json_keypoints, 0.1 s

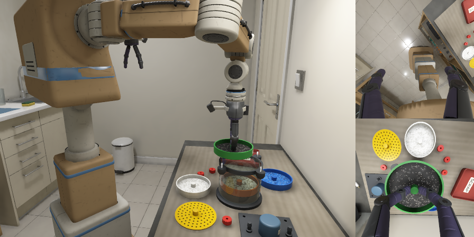R 327 -481 197, 1 0 -100, 78 62 1, 13, tips 0 -16 145, 0 14 146. L 327 117 444, 0 0 -100, 0 -100 0, 126, tips 0 75 146, 0 -74 147. Base. Camera -256 -869 467, 64 72 -25, 75 -67 -2
{"right": {"points": [326.0, -480.8, 317.0, 314.6, -490.7, 196.8, 340.1, -470.4, 197.2], "thumb": [0.0, -15.6, 145.5], "index": [0.0, 13.5, 146.2]}, "left": {"points": [327.2, 116.7, 563.6, 326.8, 43.8, 443.5, 326.7, 189.9, 443.7], "thumb": [0.0, 74.6, 146.0], "index": [0.0, -74.0, 146.6]}, "base": [0.0, 0.0, 0.000]}

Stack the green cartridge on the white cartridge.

{"right": {"points": [300.6, -438.2, 318.3, 293.3, -444.5, 198.2, 308.3, -430.3, 198.3], "thumb": [0.0, -6.0, 141.7], "index": [0.0, -1.5, 140.1]}, "left": {"points": [327.1, 116.9, 563.6, 326.8, 43.9, 443.6, 326.7, 190.0, 443.7]}, "base": [0.1, 0.0, 0.001]}
